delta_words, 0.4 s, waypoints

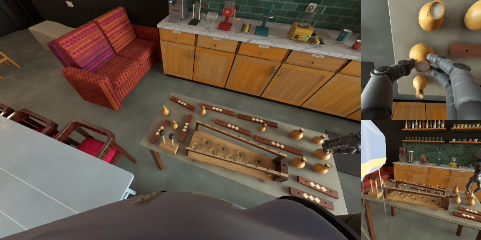R 953 822 335, 0 100 1, -92 0 38, 22, tips 0 -22 176, 15 22 178, -15 23 178. Base. Camera 930, -1 82 58, 100 1 0

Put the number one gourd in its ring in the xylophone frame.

R left 38 up 120 away 2 close 15t500511496i500491497m500491497 B500500500
